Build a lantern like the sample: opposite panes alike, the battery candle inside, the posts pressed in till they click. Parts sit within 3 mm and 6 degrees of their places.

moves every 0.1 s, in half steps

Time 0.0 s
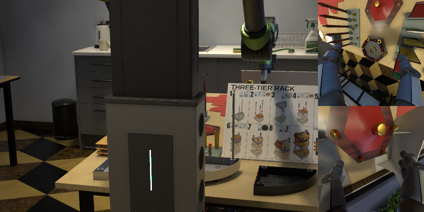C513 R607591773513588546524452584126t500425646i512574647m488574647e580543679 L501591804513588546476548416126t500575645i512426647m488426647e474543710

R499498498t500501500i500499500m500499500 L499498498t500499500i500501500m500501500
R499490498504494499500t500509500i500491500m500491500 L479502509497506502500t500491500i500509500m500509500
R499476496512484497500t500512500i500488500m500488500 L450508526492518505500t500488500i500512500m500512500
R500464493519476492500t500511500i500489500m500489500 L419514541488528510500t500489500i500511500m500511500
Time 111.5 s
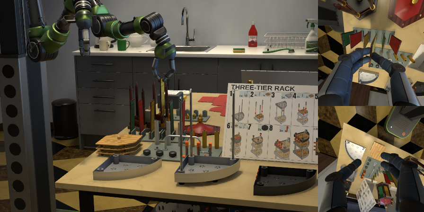C513 R430551723500600500478500598045t500469645i512531647m488531647e377553780 L500585785487599503596514477000t500508644i512493646m488493646e434537853

L478386576
L471404594
L466424610502502502500
L463454623
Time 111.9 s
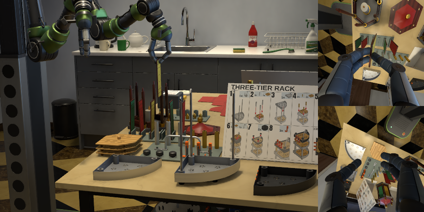C513 R430551723500600500478500598045t500469645i512531647m488531647e377553780 L497570796487599502596513477000t500508644i512493646m488493646e431541860

L459482630
L455512631503502503500
L452534627
L446554618502504502500
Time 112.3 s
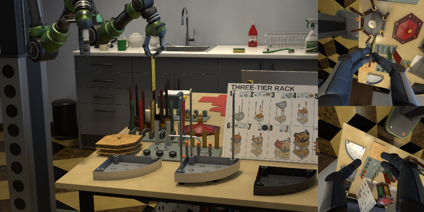C513 R430551723500600500478500598045t500469645i512531647m488531647e377553780 L490568819486599503596514476000t500508644i512493646m488493646e422548873

L441570607
L436584592
L430592574500502500500
L426598557
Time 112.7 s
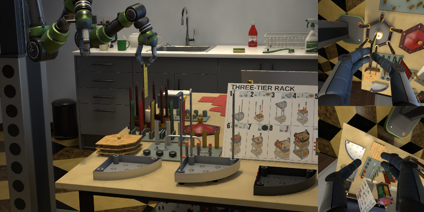C513 R430551723500600500478500598045t500469645i512531647m488531647e377553780 L480581834486599504595515474000t500508644i512493646m488493646e407554887

L425596541500502500500
L435586529500502500500
L447570520
L468550511
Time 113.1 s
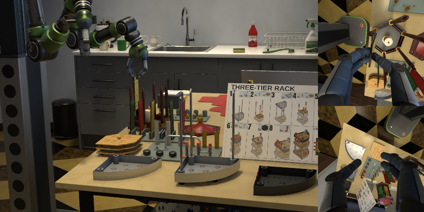C513 R430551723500600500478500598045t500469645i512531647m488531647e377553780 L469595840486599504595515473000t500508644i512493646m488493646e395554897

L483534506
L494522501
L496514501
L498508500
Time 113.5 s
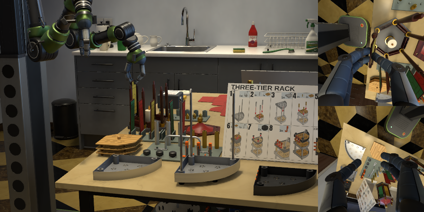C513 R430551723500600500478500598045t500469645i512531647m488531647e377553780 L467600840486599504595515473000t500508644i512493646m488493646e393554899

hold
L498502502
L498502502
hold
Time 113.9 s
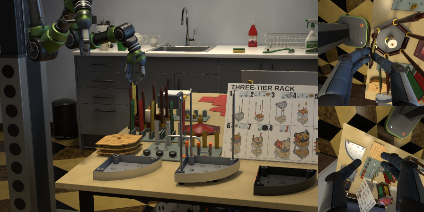C513 R430551723500600500478500598045t500469645i512531647m488531647e377553780 L467601840486599504595515473000t500508644i512493646m488493646e393554899

hold
hold
Lt500479489m500520490
L498500500
hold
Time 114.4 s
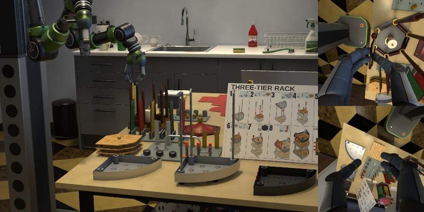C513 R430551723500600500478500598045t500469645i512531647m488531647e377553780 L467601840486599504595515473000t500508644i512493646m488493646e393554899

L500504498
L500508500
L498512500
L498512500
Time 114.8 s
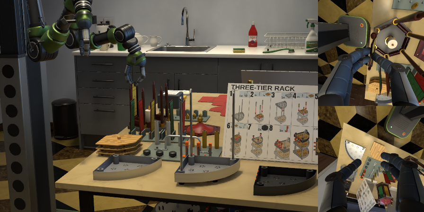C513 R430551723500600500478500598045t500469645i512531647m488531647e377553780 L467603840486599504595515473000t500508644i512493646m488493646e393554899

L498512500
L498512502
L497512503
L497512503
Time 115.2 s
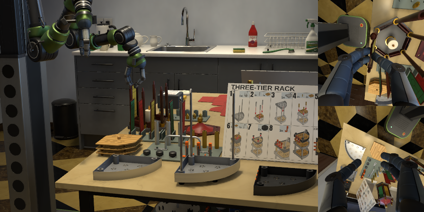C513 R430551723500600500478500598045t500469645i512531647m488531647e377553780 L467605840486599504595515473000t500508644i512493646m488493646e393554899

L497512503500500498500
L497512503
L496512501
L497514503
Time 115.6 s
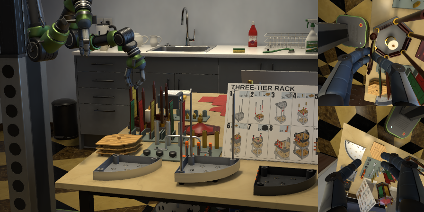C513 R430551723500600500478500598045t500469645i512531647m488531647e377553780 L467606840487599504595514473000t500508644i512493646m488493646e392554899

L498498502
hold
L499498504
hold
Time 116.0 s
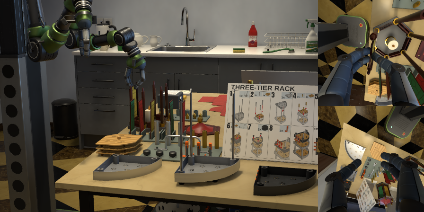C513 R430551723500600500478500598045t500469645i512531647m488531647e377553780 L467606840487599504595514473000t500508644i512493646m488493646e393554899

hold
hold
L496490501
L496480501
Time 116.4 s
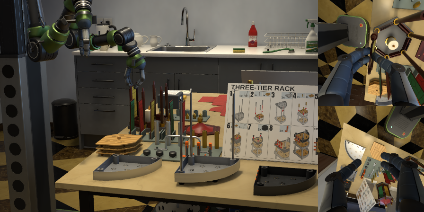C513 R430551723500600500478500598045t500469645i512531647m488531647e377553780 L467605840487599504595514473000t500508644i512493646m488493646e392554899

L498472500
L497470503
L485472505
L473476510
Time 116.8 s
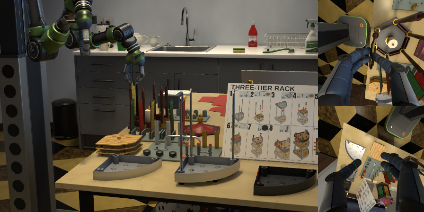C513 R430551723500600500478500598045t500469645i512531647m488531647e377553780 L466601840487599504595514473000t500508644i512493646m488493646e392554899

L468480511
L468484511
L475488507
L483494506
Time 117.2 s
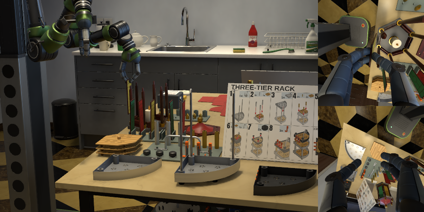C513 R430551723500600500478500598045t500469645i512531647m488531647e377553780 L461599842487599504595514473000t500508644i512493646m488493646e389554902

L489496505
hold
hold
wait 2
Lt500480490i500520489m500520489
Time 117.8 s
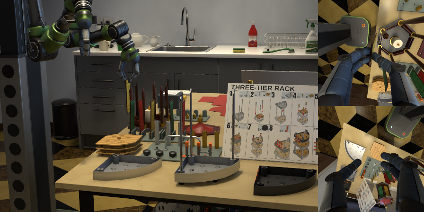C513 R430551723500600500478500598045t500469645i512531647m488531647e377553780 L460598842487599504595514473000t500508644i512493646m488493646e389553903

hold
L498500500
hold
hold
L513498495498500500500
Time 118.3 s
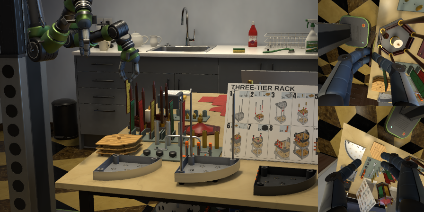C513 R430551723500600500478500598045t500469645i512531647m488531647e377553780 L460598842487599504595514473000t500508644i512493646m488493646e389553903

L528498490
L536498488496500501500
L535500490
L523506495498500498500
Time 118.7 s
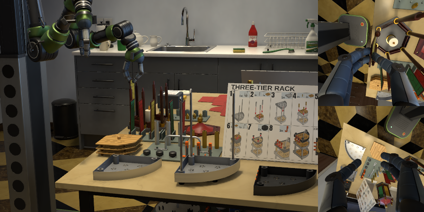C513 R430551723500600500478500598045t500469645i512531647m488531647e377553780 L466598840486599502595514473000t500508644i512493646m488493646e392554900

L510512500
L502512502
L498512502
hold
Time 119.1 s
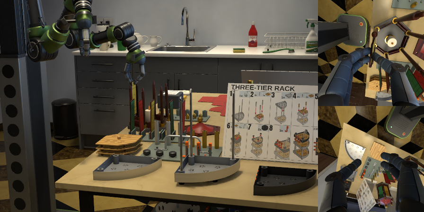C513 R430551723500600500478500598045t500469645i512531647m488531647e377553780 L467601840487599502595513473000t500508644i512493646m488493646e392554899

L498506500
hold
L498502500
hold
L498500502
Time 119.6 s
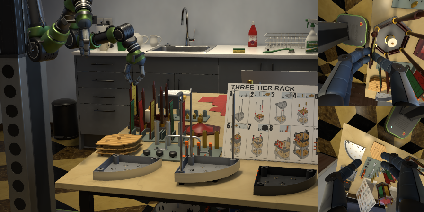C513 R430551723500600500478500598045t500469645i512531647m488531647e377553780 L467601840487599502595513473000t500508644i512493646m488493646e392554899

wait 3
L498500502
L498504502
L498508502
L498512500
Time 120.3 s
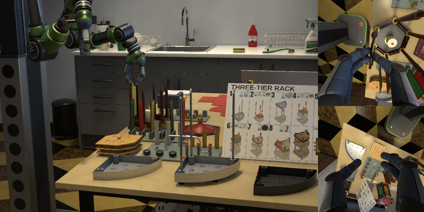C513 R430551723500600500478500598045t500469645i512531647m488531647e377553780 L467602840487599502595513473000t500508644i512493646m488493646e392554899

L498512500
L498514502
L498514502
L498514502
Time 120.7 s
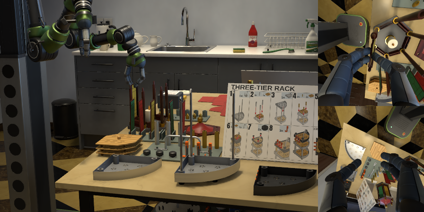C513 R430551723500600500478500598045t500469645i512531647m488531647e377553780 L467604840487599502595513473000t500508644i512493646m488493646e392554900

L497514503
L497514503500500498500
L494514501
L496514501
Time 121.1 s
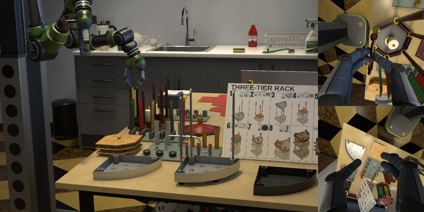C513 R430551723500600500478500598045t500469645i512531647m488531647e377553780 L467607840487599502595513473000t500508644i512493646m488493646e391554900

L496514501
L498514502
L498514502
L498510502
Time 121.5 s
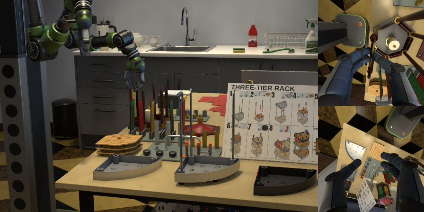C513 R430551723500600500478500598045t500469645i512531647m488531647e377553780 L466609840487599502595513473000t500508644i512493646m488493646e391554900

hold
L498502500
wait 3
L498500502t500485493i500516492m500516492
Lt500495498i500506498m500506498
L498498502t500501500i500499500m500499500
Lt500502500i500498500m500498500
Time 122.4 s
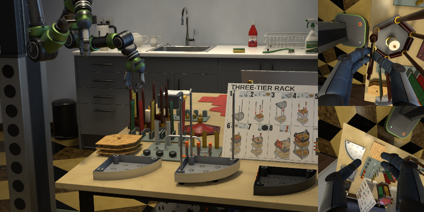C513 R430551723500600500478500598045t500469645i512531647m488531647e377553780 L466610840488599502595513473000t500509645i512493646m488492646e391554900

Lt500503500i500497500m500497500
Lt500504500i500496500m500496500
Lt500508500i500492500m500493500
Lt500506501m500493500
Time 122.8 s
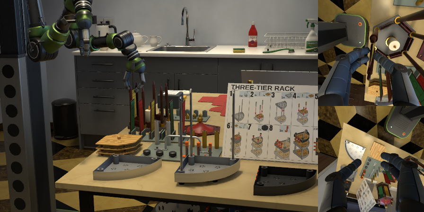C513 R430551723500600500478500598045t500469645i512531647m488531647e377553780 L466610840487599502595513473007t500513645i512489646m488489646e391554900

hold
L498494500
L498488500t500501500
L498476500
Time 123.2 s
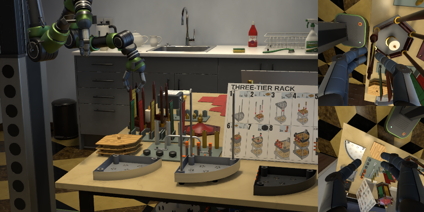C513 R430551723500600500478500598045t500469645i512531647m488531647e377553780 L466609840487599502595513473018t500518646i512483646m488483646e391554900

L505448493
L512424479
L526418451
L541428424500498500500t500496500i500504500m500504500
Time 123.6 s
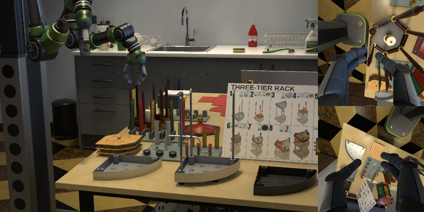C513 R430551723500600500478500598045t500469645i512531647m488531647e377553780 L468599837488599502595512473019t500519645i512483646m488483646e394554898

L550454399t500494498i500504499m500504499
L551480385t500497500i500503500m500503500
L547502377502498502500t500494497i500505498m500505498
L545516376502496500500t500486494i500511496m500511496
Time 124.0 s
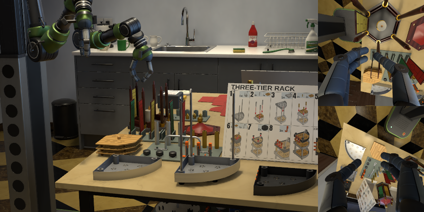C513 R430551723500600500478500598045t500469645i512531647m488531647e377553780 L477595819487599502596513474010t500513644i512487646m488487646e408553884

L543524376500496500500t500499500i500502500m500502500
L541530379500496500500t500495499i500504499m500504499
L542534382t500509505i500494503m500494503
L540536391500496500500t500507503i500495502
